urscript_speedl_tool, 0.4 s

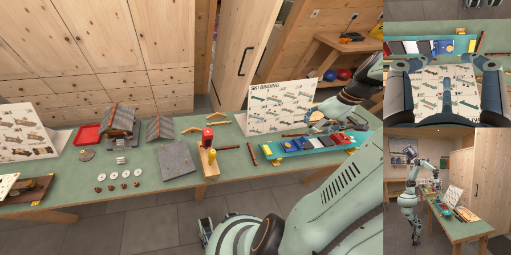R 501 431 338, 1 100 0, -92 0 39, 64, tips 0 -40 146, 35 20 146, -35 20 146. Base. Head -9 52. Camera 678, 0 78 62, 100 0 0

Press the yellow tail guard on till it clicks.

halt
